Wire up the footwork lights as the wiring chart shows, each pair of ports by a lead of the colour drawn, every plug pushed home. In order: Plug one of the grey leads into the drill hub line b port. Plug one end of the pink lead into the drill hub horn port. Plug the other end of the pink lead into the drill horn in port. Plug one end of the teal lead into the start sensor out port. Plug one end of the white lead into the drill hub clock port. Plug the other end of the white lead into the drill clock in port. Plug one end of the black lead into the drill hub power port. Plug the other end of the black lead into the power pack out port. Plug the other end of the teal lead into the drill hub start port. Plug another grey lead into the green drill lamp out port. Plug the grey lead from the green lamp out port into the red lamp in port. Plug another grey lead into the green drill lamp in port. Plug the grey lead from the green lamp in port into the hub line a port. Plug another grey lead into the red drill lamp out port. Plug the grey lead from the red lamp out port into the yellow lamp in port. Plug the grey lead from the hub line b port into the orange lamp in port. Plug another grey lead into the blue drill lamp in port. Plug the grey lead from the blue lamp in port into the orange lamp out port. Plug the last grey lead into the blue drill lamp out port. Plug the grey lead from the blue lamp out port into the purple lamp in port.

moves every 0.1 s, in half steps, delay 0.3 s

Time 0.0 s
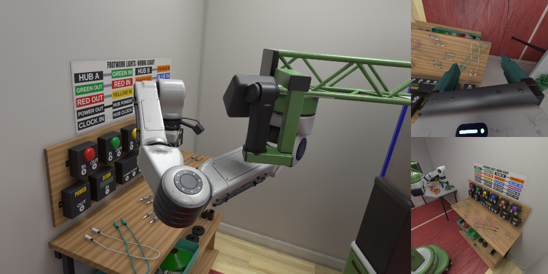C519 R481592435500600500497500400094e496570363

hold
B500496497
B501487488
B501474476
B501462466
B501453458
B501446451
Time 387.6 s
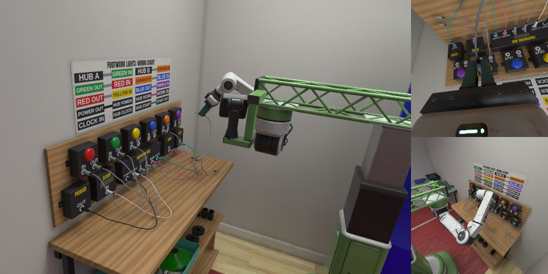C519 R504592608447581525458500409014e608582599

R428542405495500491500
R425542411497500492500
R423544421496500494500
R416542448497500496500
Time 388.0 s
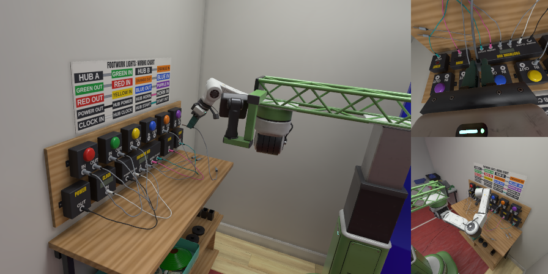C519 R488606588456588517464500407014e591579604

R408542480497500496500e403516493
R405540508e418524491
R411538524e429530490
R428530530e449520491
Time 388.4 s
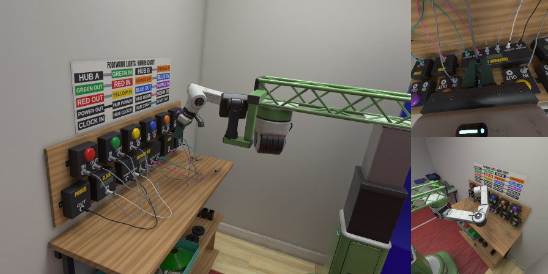C519 R471616574460590516464500407014e568577604

R444524524e464512492
R465512517e480508495
R482502509e490504497
R494498504e494504499
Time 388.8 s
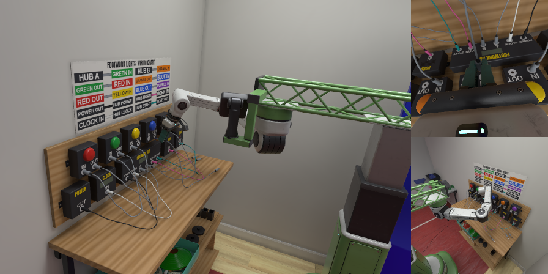C519 R455623577461591515464500407014e552582602

Re500500500
hold
hold
hold
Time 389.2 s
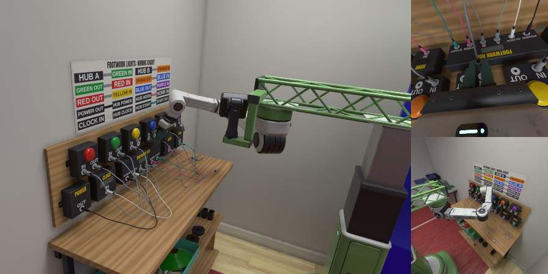C519 R450624579461591515464500407014e549583601

hold
R496500503
R494500504
R491500505
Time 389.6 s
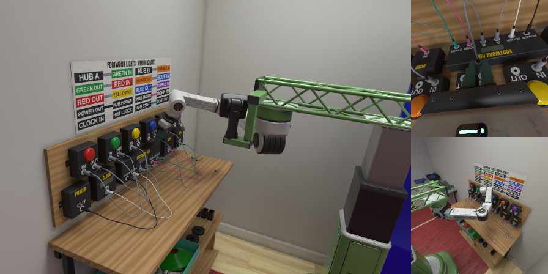C519 R450624580461591515464500407014e549583601

R491500505
R488500506
R487498505
R484498506
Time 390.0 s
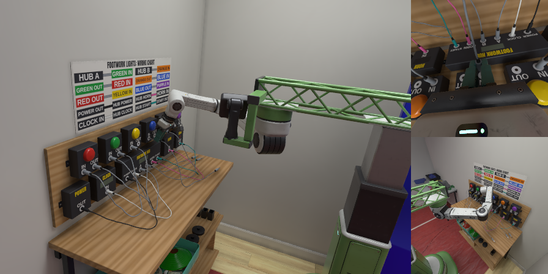C519 R449624580461591515464500407014e548583601

R481500507
R480500508
R478500509
R478500509
